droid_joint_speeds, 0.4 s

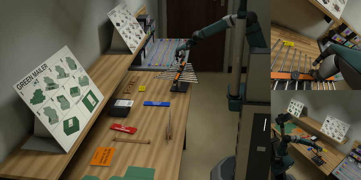R joints -64 16 104 18 10, 301 535 212, -6 12 -99, 56 83 7, 6, tips 15 31 124, 16 61 125, 6 44 75. Torso joints 518. Base. Camera -1729 335 1025, 86 23 -45, 23 -97 -7

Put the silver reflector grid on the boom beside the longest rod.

[0.00, -0.01, 0.00, 0.00, 0.00, 0.94, 0.000, 0.000, 0.000, 0.000, 0.000, 0.000, 0.000, 0.000, 0.000, 0.000, -0.143, 0.000, 0.001]
